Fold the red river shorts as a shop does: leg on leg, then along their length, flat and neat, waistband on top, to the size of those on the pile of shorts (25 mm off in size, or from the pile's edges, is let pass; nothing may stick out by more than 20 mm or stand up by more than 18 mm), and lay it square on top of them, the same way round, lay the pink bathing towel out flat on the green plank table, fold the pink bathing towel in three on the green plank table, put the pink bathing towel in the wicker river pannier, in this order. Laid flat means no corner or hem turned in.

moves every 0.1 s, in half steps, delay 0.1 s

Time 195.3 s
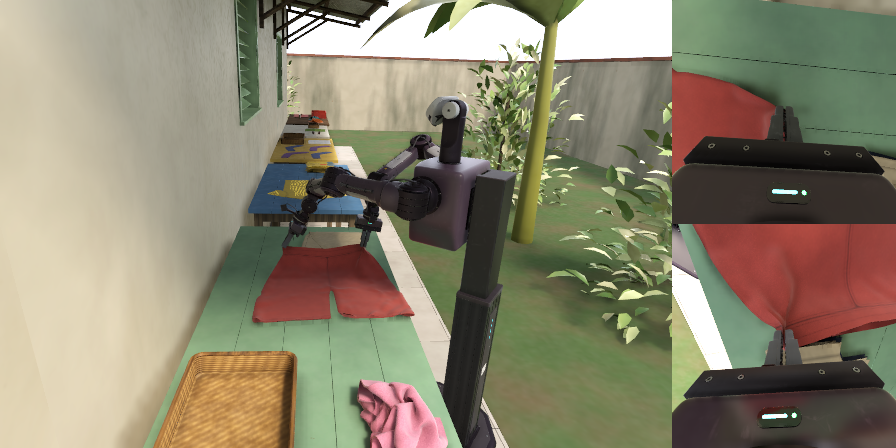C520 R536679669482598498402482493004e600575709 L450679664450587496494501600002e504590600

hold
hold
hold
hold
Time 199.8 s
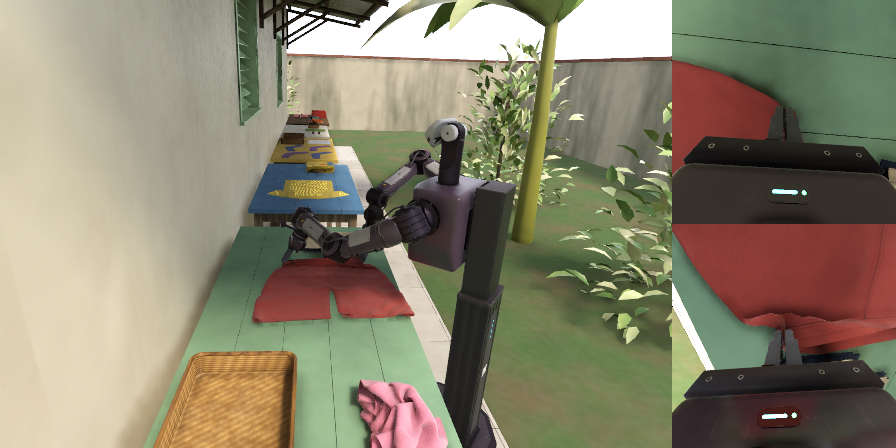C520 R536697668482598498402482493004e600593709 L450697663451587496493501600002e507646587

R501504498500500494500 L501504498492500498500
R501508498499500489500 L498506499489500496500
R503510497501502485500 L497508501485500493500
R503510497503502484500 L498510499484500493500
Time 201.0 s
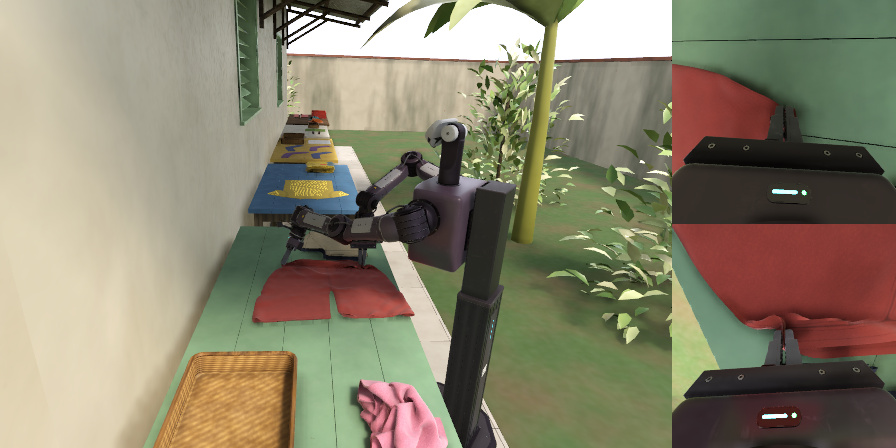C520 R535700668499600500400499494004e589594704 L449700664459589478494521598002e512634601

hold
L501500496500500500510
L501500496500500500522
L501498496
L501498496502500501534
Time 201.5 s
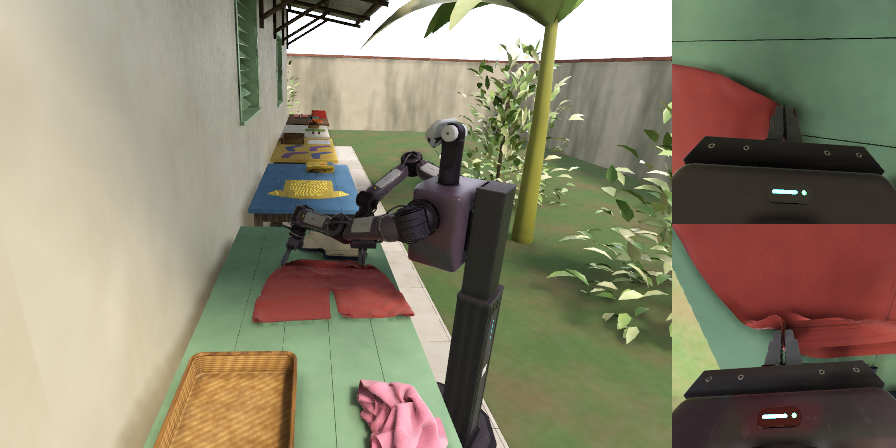C520 R535700668499600500400499494004e589594704 L449700664459589478494521597003e512633602

L503498499
L504496499
L505494497
hold
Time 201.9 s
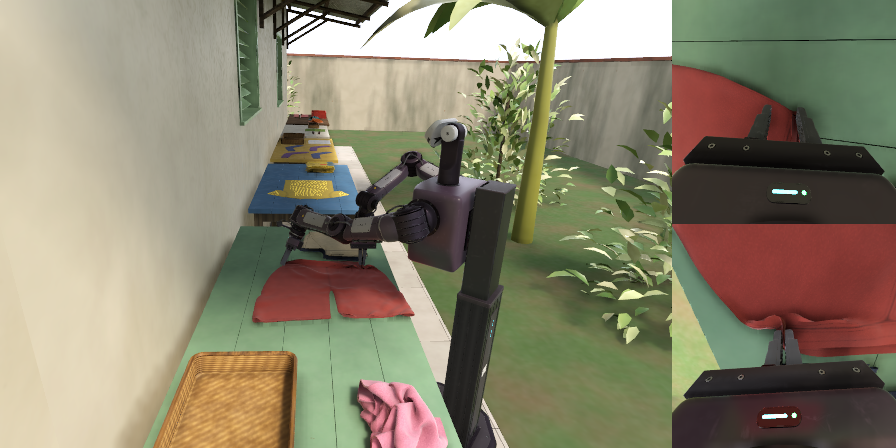C520 R536700668500600500400500494004e589594704 L448700664459589479494521598036e512633602

hold
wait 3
L502498492
hold
hold
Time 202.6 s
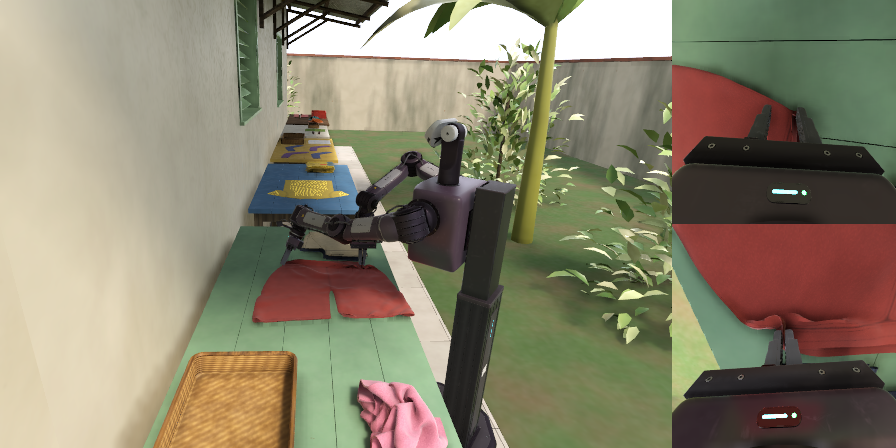C520 R536700668500600500400500494004e589594704 L448700664459589479494521598036e511634601

hold
L505492497
L507486498500500500503
L509480499
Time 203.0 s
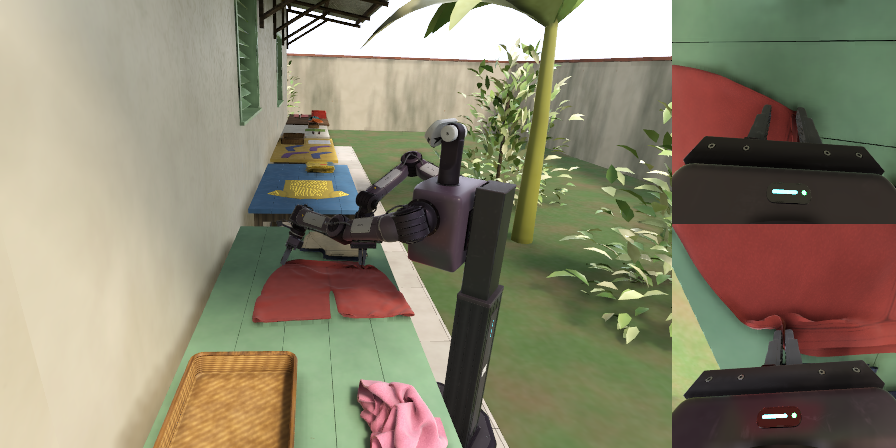C520 R536700668500600500400500494004e589594704 L448699664459589479494521598036e511634601

L511474497500500500504
L513470498
L515470501500500500506
L515468501
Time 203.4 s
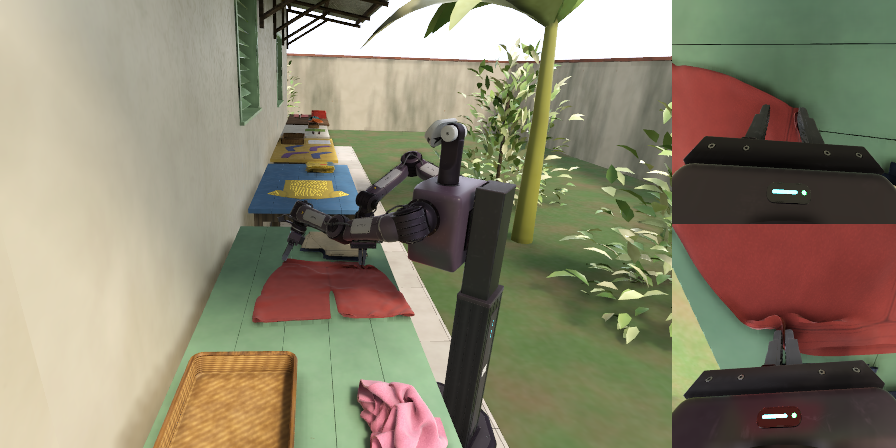C520 R536700668500600500400500494004e589594704 L450694665459589479494521598042e511634601

L515466501e503494505
L513470500e503496505
L511474499e503494505
L509480499
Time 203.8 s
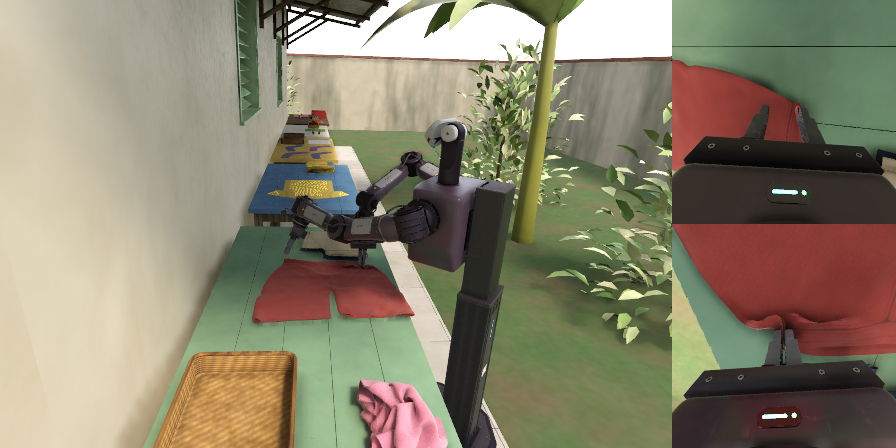C520 R536700668500600500400500494004e589594704 L453687666459589479494521598042e511634601

L507486498500500500503
L505492497
hold
L504498495
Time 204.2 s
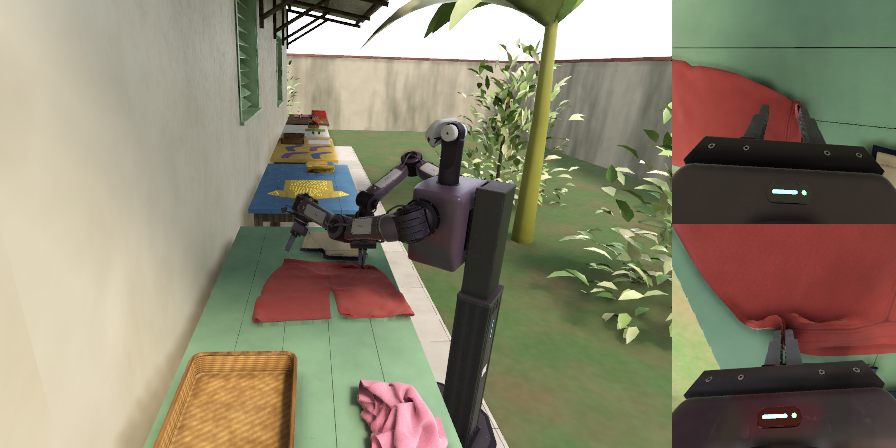C520 R536700668500600500400500494004e589594704 L453685666459589479494521598045e512633602

hold
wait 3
B500499501
R502498501 B500499502
R502498501501502498500 B499498504
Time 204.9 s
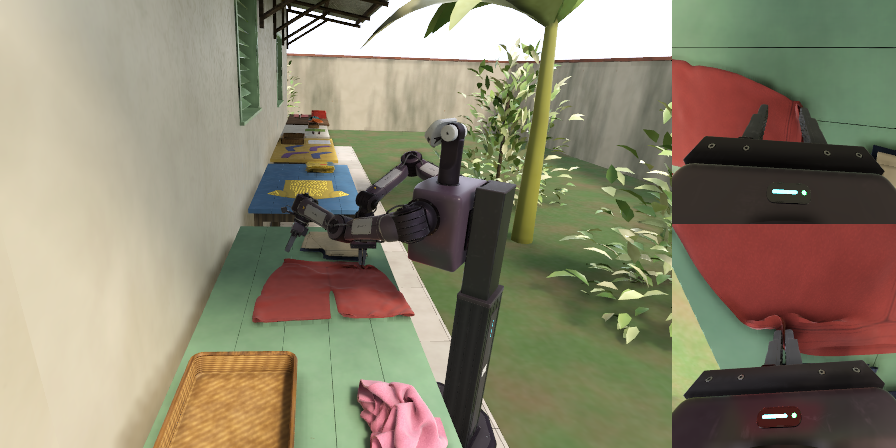C520 R535700668500600500400500494004e589594704 L453685666459589479494521598045e512633602

R502500501 B498497505
R504500501500504500500 B498497507
B498496508
R503500503500504500500 B498496509
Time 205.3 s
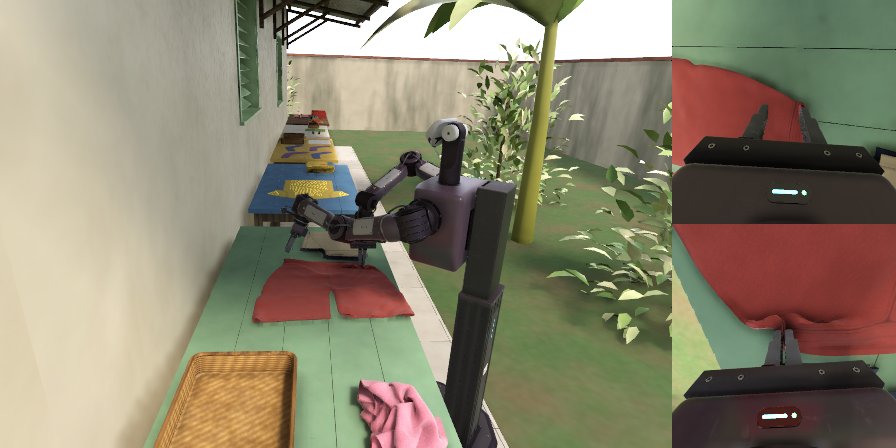C520 R536700668500600500400500495004e589594704 L453685664459589478493521598045e513633601

R503500505500504500500 B498495510
R503498505500504500500 B498494511
R503498505500504500500 B497494513
R504498506500506500500 B496494514
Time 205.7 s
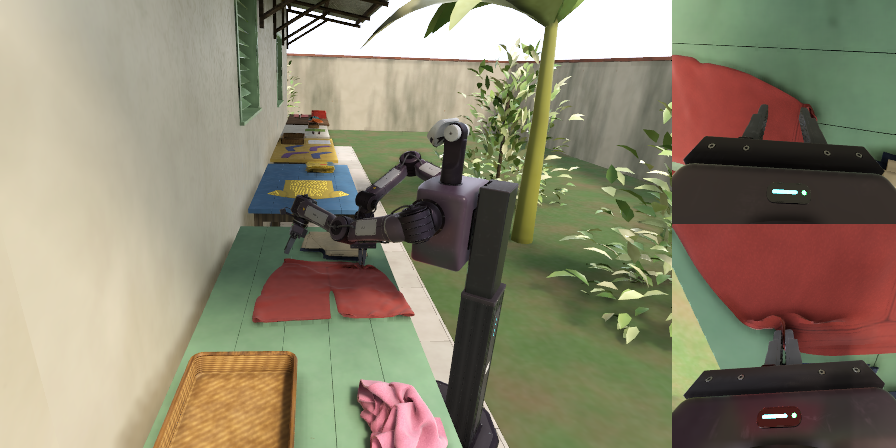C520 R535700668500600500400500494004e588594705 L453685661460589477490521597045e514633599

R504498506500506500500 B496493514
R504500506500506500500 B496492515
R506500508500508500500 B496492517
R506500508500508500500 B496491518
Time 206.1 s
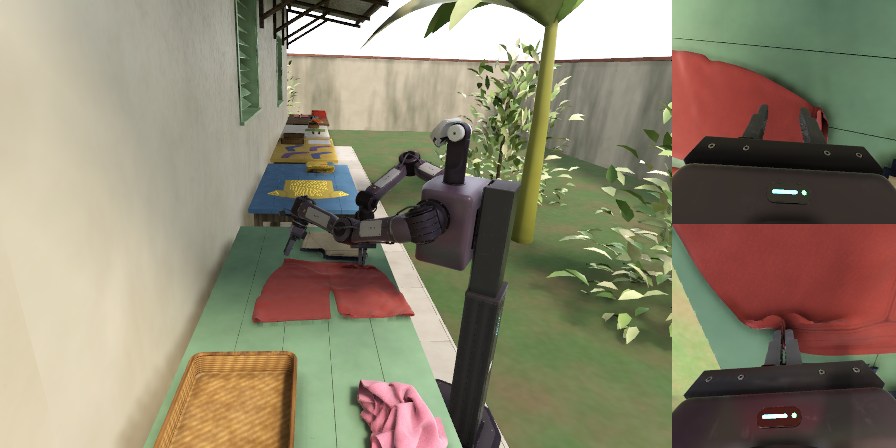C520 R536700668500600500400500494004e588594707 L453685655461589475485521597045e517633596

R504498508500506500500 B496491518
R506498508501508498500 B496491519
R506498508501508498500 B495490520
R505500510500508500500 B495490521
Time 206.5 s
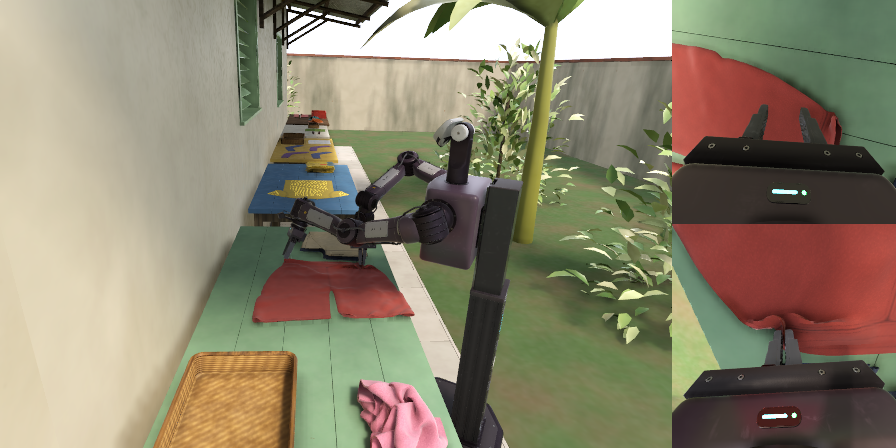C520 R536700668500600500400500495004e586595709 L453685648462589473480521596045e521633593

R507500511500510500500 B495490522
R505498510500510500500 B495489522
R505498510502508501500 B495489522
R507498511502508501500 B495489523
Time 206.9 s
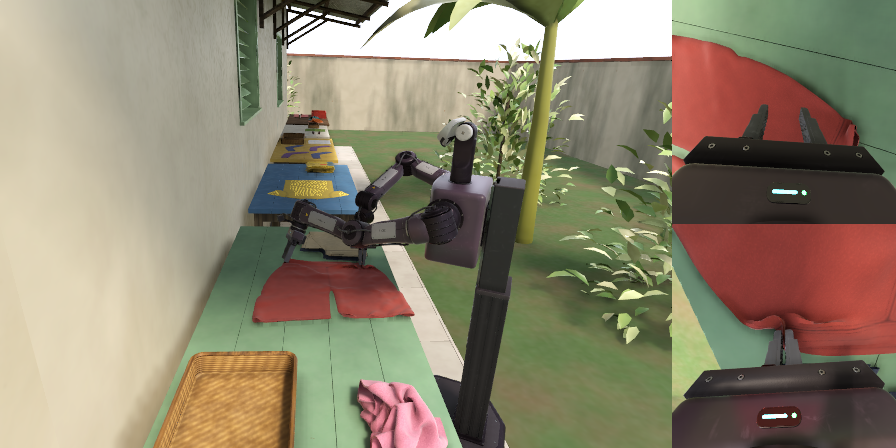C520 R535700668500600499400500495004e584595711 L454685640464589470473521594045e525633589

R505500510500510500500 B494488524
R505500510500510500500 B494488524
R506498513500510500500 B495489523
R506498513500510500500 B495489524
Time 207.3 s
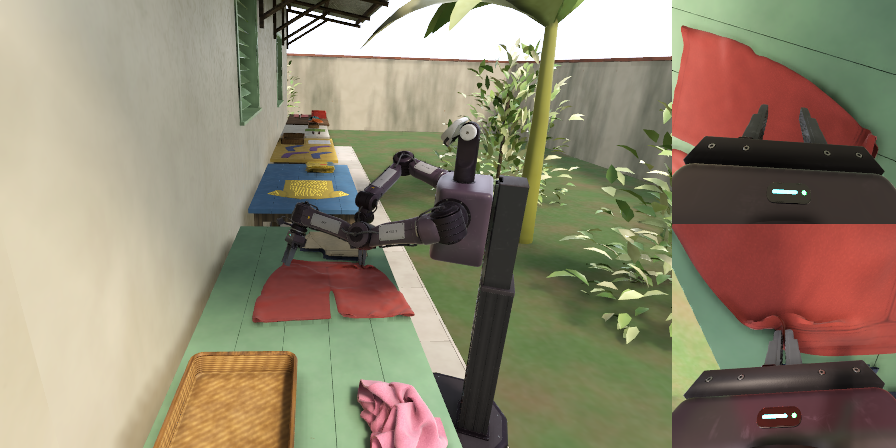C520 R536700668500600500400500495004e582596714 L455685631467589468466521592045e530633586

R505500510500510500500 B494488524
R507500511500510500500 B494488524
R507498511500508500500 B494488524
R507498511500508500500e504494501 B494488524
